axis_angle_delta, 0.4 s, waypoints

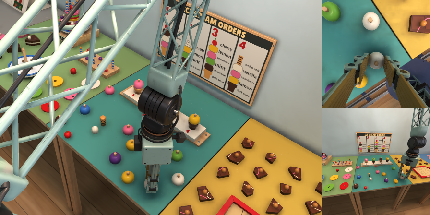R 515 42 46, 0 0 -100, -71 -71 0, 42. Camera 62 -288 883, 60 43 -67, 64 -76 9

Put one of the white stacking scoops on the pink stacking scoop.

position: 8.9 10.1 4.9; rotation: 0.90 0.42 -0.13 0.1; gripper: 3.2
